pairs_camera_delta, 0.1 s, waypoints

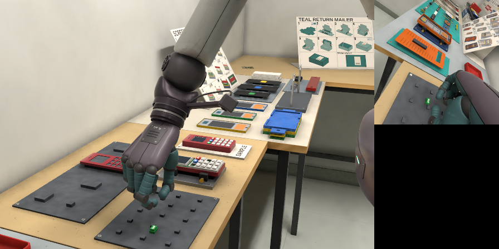R -50 135 677, 0 95 32, -50 27 -82, 4, tips 17 33 107, 18 61 108, 6 43 74, -10 40 66, -21 40 59. Base. Camera 385, 1 -95 -31

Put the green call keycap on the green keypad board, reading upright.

position x=-7 y=+19 z=-8 rotation rx=-0.4 ry=-8.4 rz=-2.8 grip=-1 thumb thumb_x=+0 thumb_y=+0 thumb_z=+0 index index_x=+0 index_y=+0 index_z=+0 middle middle_x=+1 middle_y=+0 middle_z=-1 ring ring_x=+0 ring_y=+0 ring_z=-1 little little_x=+0 little_y=+0 little_z=+0 | base forward=+0 left=+0 turn_left=+0.0
